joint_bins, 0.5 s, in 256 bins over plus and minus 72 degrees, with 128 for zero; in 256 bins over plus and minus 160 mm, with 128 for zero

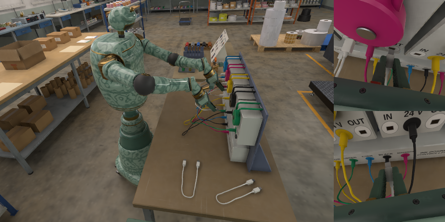R joints 100 43 -114 98 65 -55 83, 610 -218 1047, 65 8 -75, 13 -99 1, 15. L joints 71 -7 -56 55 45 -93 78, 667 -23 1071, 65 2 -76, 1 -100 -2, 15. Torso joints 408. Base. Camera 526 -1124 1674, -17 80 -58, 98 17 -5

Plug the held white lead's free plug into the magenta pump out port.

128 128 128 127 128 128 128 1 131 125 128 118 127 135 123 0 128 128 128 128
